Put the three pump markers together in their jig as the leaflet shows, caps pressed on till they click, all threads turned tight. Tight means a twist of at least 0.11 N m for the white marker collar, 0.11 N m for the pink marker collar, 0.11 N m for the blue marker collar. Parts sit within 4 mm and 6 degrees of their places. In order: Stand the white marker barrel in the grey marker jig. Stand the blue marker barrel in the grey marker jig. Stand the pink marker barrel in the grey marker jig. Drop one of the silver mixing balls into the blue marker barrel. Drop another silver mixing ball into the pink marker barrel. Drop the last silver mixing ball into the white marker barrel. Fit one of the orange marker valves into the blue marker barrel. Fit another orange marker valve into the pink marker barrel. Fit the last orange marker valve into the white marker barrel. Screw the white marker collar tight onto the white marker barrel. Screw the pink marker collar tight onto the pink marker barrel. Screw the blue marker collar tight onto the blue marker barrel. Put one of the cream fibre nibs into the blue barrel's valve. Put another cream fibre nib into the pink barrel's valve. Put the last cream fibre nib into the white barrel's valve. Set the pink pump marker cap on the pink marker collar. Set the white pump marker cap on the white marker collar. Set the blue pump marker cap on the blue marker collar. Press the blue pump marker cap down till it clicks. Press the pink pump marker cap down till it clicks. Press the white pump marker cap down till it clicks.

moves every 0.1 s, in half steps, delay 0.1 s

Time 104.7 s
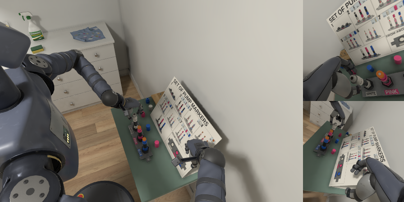C548 R534683337500600500493500600045t515516624i523577625m506577625r490540566l478540560e512617241 L472702408500600500424500434035t515478625i524428626m506428625r490460566l479461559e399640453

hold
hold
Lt500494500i500507500m500505500
hold
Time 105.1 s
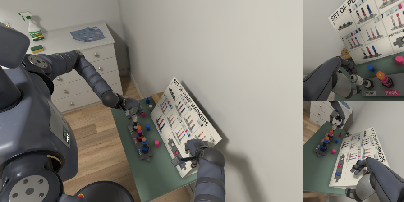C548 R534683337500600500493500600045t515516624i523577625m506577625r490540566l478540560e512617241 L472702408500600500426500433035t515478625i524428626m506428625r490460566l479461559e400641452

Lt500494500i500507500m500505500
Lt500495500i500507500m500505500
Lt500495500i500507500m500505500
Lt500500499i500502499m500505500
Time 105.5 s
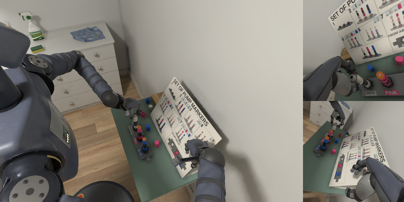C548 R534683337500600500493500600045t515516624i523577625m506577625r490540566l478540560e512617241 L472702408500600500425500433021t515472625i524436626m506435626r490460566l479461559e400641452

Lt500498500i499503499m500501500
Lt501488497i499508498m500503498r500500499
Lt502479494i498511497m500506497r500500497l501499498
Lt502475492i498513496m500510496
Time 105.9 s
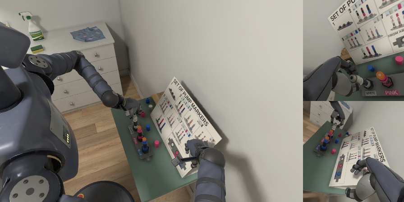C548 R534683337500600500493500600045t515516624i523577625m506577625r490540566l478540560e512617241 L472702408500600500425500433018t515471625i524439626m506437625r490460566l479461559e400641452

L500500500500504500500i497513495r500500497l501499497
L500500500500518500500i497514495r500500497
L500500500500540500500r500500497l500500498e476466518
L500502500500572500500t503477492m499510496r500500497l500500498
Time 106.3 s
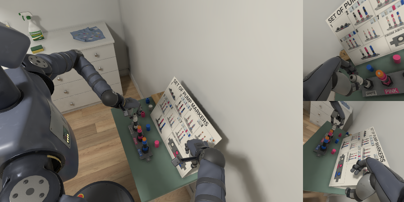C548 R534683337500600500493500600045t515516624i523577625m506577625r490540566l478540560e512617241 L472702408500600500419500441017t514470625i524439626m506437625r490460562l479460556e399640453

L500502500498596501500
L497502500498598501500r500499497l500499498
L497502500497590500500e477442517
L500500500497578500500
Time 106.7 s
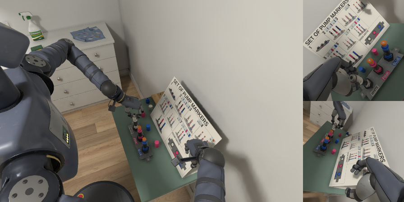C548 R534683337501600500493500600045t515516624i523577625m506577625r490540566l478540560e512617241 L472702408499600500400499504017t515470625i524439626m506438625r490459559l479460553e390628458

L501500502499564498500m500509496r499499498l500499498
L500500500499556498500e521462509
L498500501500554500500
L501500502500554500500r500498499
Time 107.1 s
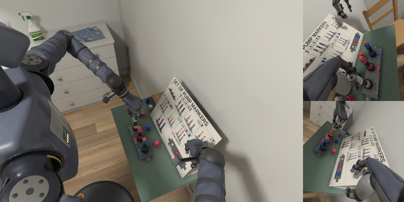C548 R534683337500600500493500600045t515516624i523577625m506577625r490540566l478540560e512617241 L472702408500600500414500550017t515470625i524439626m506438625r490458556l478458551e392618460

L500502500500552500500
L500502500500552500500
L500500500500552500500e520516496
L499500498500560500500
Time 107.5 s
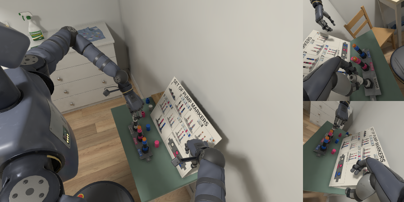C548 R534683337500600500493500600045t515516624i523577625m506577625r490540566l478540560e512617241 L472702408500600500439499580017t515470625i524439626m506438625r490457556l478458551e398614461

L497502500498580501500
L499502498498598501500
L502500499500606500500
L500500500500610500500e590510476
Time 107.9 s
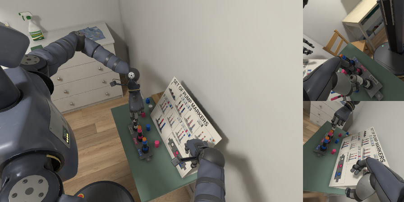C548 R534683337501600500493500600045t515516624i523577625m506577625r490540566l478540560e512617241 L471702408500600500498500600017t515470625i524439626m506438625r490457556l478458551e407619459

L500500500500610500500
L500500500500610500500e589500466
L498500501502610499500
L498500501503610500500e574494463
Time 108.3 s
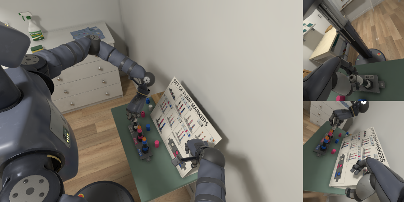C548 R534683337500600500493500600045t515516624i523577625m506577625r490540566l478540560e512617241 L472702408500600499572501569017t515470625i524439626m506438625r490457556l478458551e426621453

L501502502503610500500
L501500502502606499500e558486466
L500500500502588499500
L498500501502564499500
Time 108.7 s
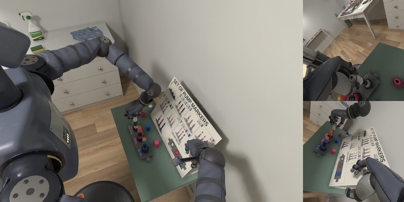C548 R534683337500600500493500600045t515516624i523577625m506577625r490540566l478540560e512617241 L472702408500600500600500497017t515470625i524439626m506438625r490457556l478458551e440619445

L498500501500534500500
hold
hold
Lt501478493i498512496m500508497
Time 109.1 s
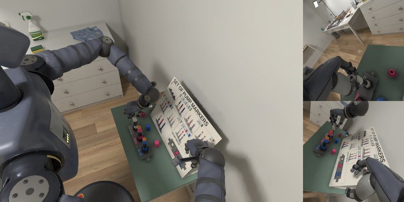C548 R534683337500600500493500600045t515516624i523577625m506577625r490540566l478540560e512617241 L471702408500600500597500475017t515470625i524439626m506438625r490457556l478458551e443618443

Lt500489497i499506498m500504498
L500500500500496500500t500501500i499500500m500500499
L500500500500488500500t500502500i500498500m500499500
L500500500500472500500t500502500i500497500m500497500
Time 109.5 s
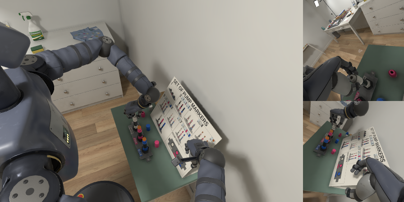C548 R534683337500600500493500600045t515516624i523577625m506577625r490540566l478540560e512617241 L472702408500600500597500477020t515472625i524438626m506437625r490457556l478458551e443618443

L500502500500438500500t500503500i500496500m500496500
L500502500500406500500t500508499i500490499m500491500r500502502l500501502e461508525
L498500501500392500500t500505499i500492499m500494500r500501503l500501503
L498498501500390500500r500502506l501503504
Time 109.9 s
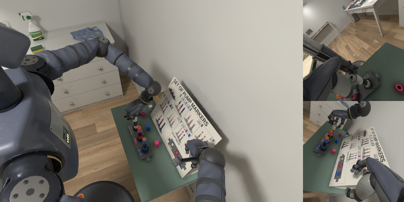C548 R534683337500600500493500600045t515516624i523577625m506577625r490540566l478540560e512617241 L472702408500600500595500530032t515478624i524430626m506430625r490458557l478459552e438620446

L499500498500390500500i500499500r500501504l501501505e426502537
L499500498500390500500
L500500500499390498500r500500502l500500503
L500500500500388497500r500500502e405490531
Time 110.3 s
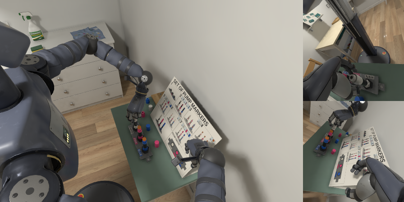C548 R534683337500600500493500600045t515516624i523577625m506577625r490540566l478540560e512617241 L472702408499600500541500591035t515479624i524428625m506429625r490459562l479460557e423621454

L500500500502388499500r500500502l500500502
L500498500499394498500r500500502
L499498498499412498500r500500502e442474513
L500498497500432497500
